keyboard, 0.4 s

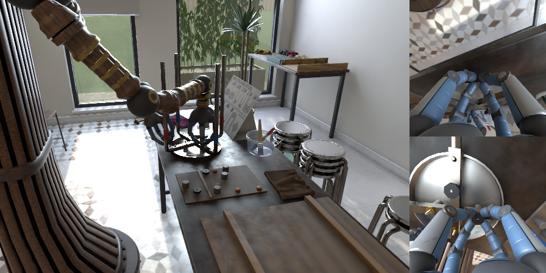R -7 618 1348, 0 100 0, -4 -1 -100, 23, tips 0 -21 179, 21 0 178, 0 22 179, -22 0 178. L -188 650 1418, 38 92 -6, -54 27 80, 16, tips 0 18 179, 18 0 179, 0 -18 179, -18 0 179. Base. Camera 685, 0 40 92, 100 -1 0

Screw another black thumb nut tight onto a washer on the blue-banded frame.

R> r1 s1 q6 z2 thumb 0 -16 9 index 21 -1 11 middle 1 23 14 ring -22 0 12
